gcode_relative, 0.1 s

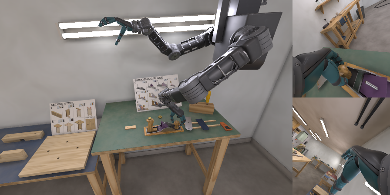R 720 126 651, 75 34 -57, 52 24 82, 96, tips 15 -12 123, 21 106 124, 4 106 125, -13 107 122. L 324 125 51, -2 1 -100, 90 -44 -2, 45, tips 15 -17 125, 24 -77 126, 6 -77 126, -10 -40 65. Base. Camera 436 903 680, 11 -87 -47, -99 -10 -5

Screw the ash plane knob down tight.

T2 G91 G1 X0.6 Y0.5 Z-0.4 A0.3 B-0.1 C11.7 S45.6
